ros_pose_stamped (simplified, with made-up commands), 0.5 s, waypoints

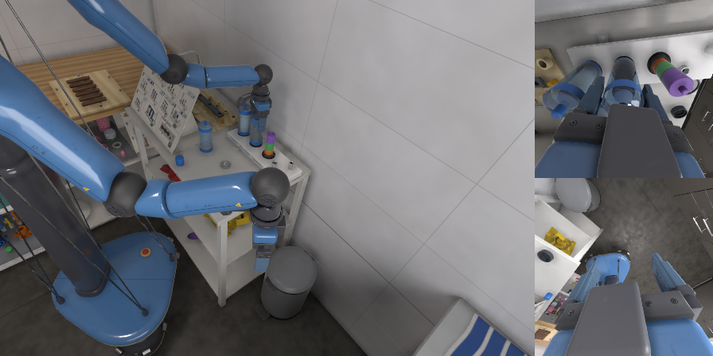R 591 -300 267, 0 0 -100, 0 -100 0, 94. L 607 371 139, 0 0 -100, 35 -94 0, 67. Base. Camera 523 -698 931, 10 69 -72, 99 -4 11
right_pose: {position: {x: 0.5911, y: -0.3000, z: 0.2665}, orientation: {x: 1.000, y: 0.000, z: 0.000, w: 0.000}}
right_gripper: {position: 0.0940}
left_pose: {position: {x: 0.6071, y: 0.3714, z: 0.1391}, orientation: {x: -0.984, y: -0.176, z: -0.001, w: 0.001}}
left_gripper: {position: 0.0670}
base: {forward: 0.0000, left: 0.0000, turn_left: 0.000}

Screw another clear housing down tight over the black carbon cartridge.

left_pose: {position: {x: 0.6079, y: 0.3714, z: 0.1390}, orientation: {x: -0.751, y: -0.661, z: 0.000, w: 0.002}}
base: {forward: 0.0001, left: -0.0001, turn_left: 0.000}
